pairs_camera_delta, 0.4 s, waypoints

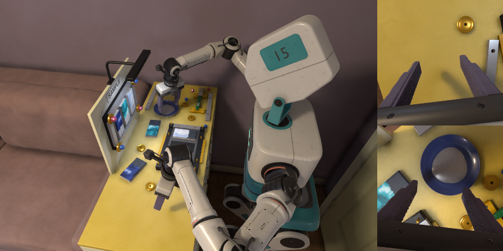R -103 -99 1271, -13 58 81, 80 -42 43, 86. L -95 252 894, -25 65 72, 27 -67 69, 75. Base. Camera 884, 0 -72 -69

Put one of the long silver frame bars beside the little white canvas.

R: position x=-45 y=-59 z=+60 rotation rx=+7.2 ry=+14.9 rz=+19.4 | L: position x=+0 y=+0 z=+0 | base forward=+0 left=+0 turn_left=+0.0
